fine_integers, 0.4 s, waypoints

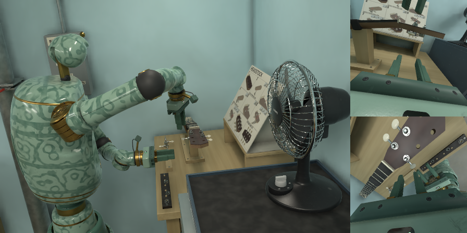R 502 -112 239, 8 11 -99, -69 -71 -14, 26. L 447 -115 116, 97 -25 2, -25 -97 0, 36. Base. Camera 123 -1350 735, 26 91 -33, 95 -30 -9
50225,-11189,23855,-27853,11383,-575,2644,44741,-11546,11614,20671,-2719,21042,3638,0,0,0

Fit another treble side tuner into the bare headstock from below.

47309,-5025,20955,-29399,-1532,-1502,2644,42255,-2376,9512,20801,-2411,21239,3637,26,7,3
